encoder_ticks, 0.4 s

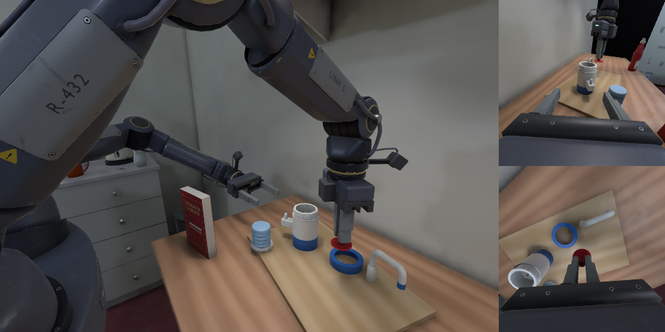R joints 5 44 -5 73 -19 61 36, 571 -301 122, 0 0 -100, -57 -82 0, 12. L joints 22 79 35 64 34 53 58, 618 -23 97, 10 -98 -16, -100 -10 0, 82. Torso joints 480. Base. Camera 195 -509 387, 58 76 -29, 79 -61 -5
2103,2547,1992,2881,1833,2743,2454,12,2298,2945,2445,2773,2431,2647,2711,82,480,0,0,2048

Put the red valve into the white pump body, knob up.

1989,2594,1999,2781,1842,2836,2547,9,2298,2945,2445,2774,2431,2647,2711,82,480,0,0,2048
